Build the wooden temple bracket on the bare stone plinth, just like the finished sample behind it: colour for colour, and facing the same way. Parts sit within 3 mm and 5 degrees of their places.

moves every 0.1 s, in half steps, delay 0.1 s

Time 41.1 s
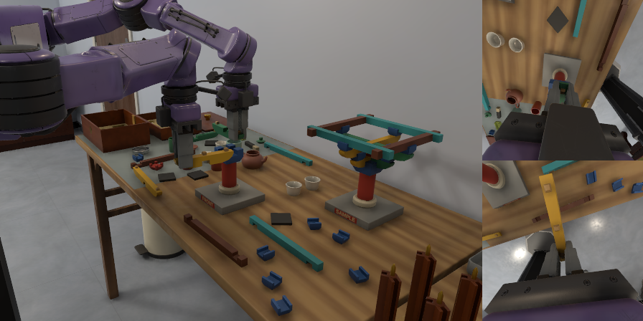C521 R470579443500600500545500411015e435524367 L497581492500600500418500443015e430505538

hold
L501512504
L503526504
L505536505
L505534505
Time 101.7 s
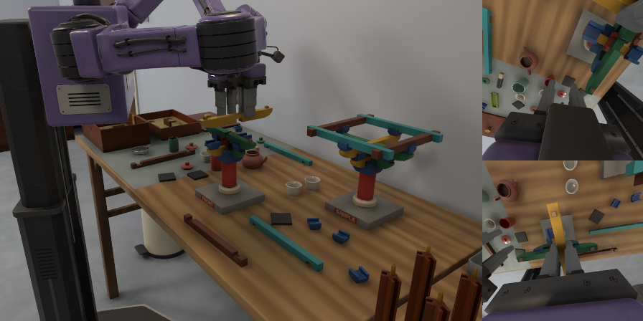C521 R502570504500600500557500418015e494516421 L490578536501600499433500426030e451475594

R487530506 L509528628502468500500e460518573
L509528628502468500505
R500502500 L509528630502470500500
L507528632502470500500
L509528632500470500500e456528559
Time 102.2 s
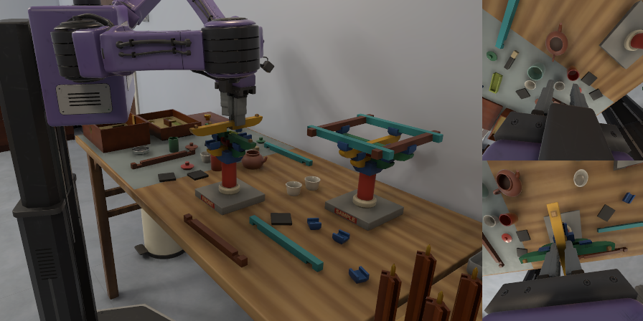C521 R497575507500600500558500418015e495519423 L492584567500600500454500411035e440479612

L509530630502470500503e458532555
L511530631502470500500e461534551
L511528633502470500500e464532544
L511526633502468500500e467532538
L509528630502468500500e471534535
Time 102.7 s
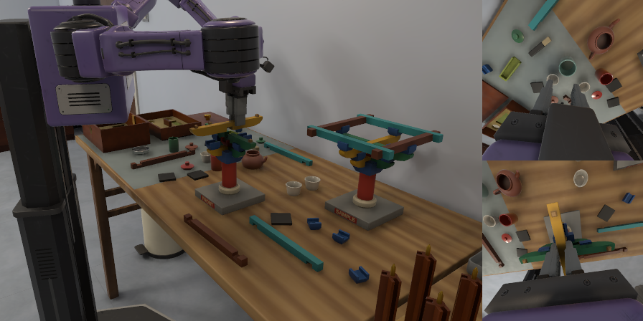C521 R497575507500600500558500418015e495519423 L493590593500600499473499404038e432485622

L509528630502468500500
L509528630502470500504
L509528630502470500500
L509528630502470500500e491540521
L509528630502470498500
